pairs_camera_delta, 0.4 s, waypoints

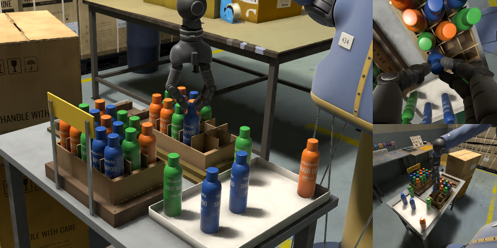R 12 -59 1390, -1 91 41, 98 -7 18, 15, tips 0 -18 176, 15 20 178, -15 19 178. Base. Camera 706, 3 -91 -40

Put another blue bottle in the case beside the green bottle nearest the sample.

position x=+0 y=+15 z=+7 rotation rx=-0.1 ry=-0.1 rz=+0.1 grip=-15 thumb thumb_x=+0 thumb_y=+9 thumb_z=-4 index index_x=+0 index_y=-7 index_z=-2 middle middle_x=+0 middle_y=-7 middle_z=-2
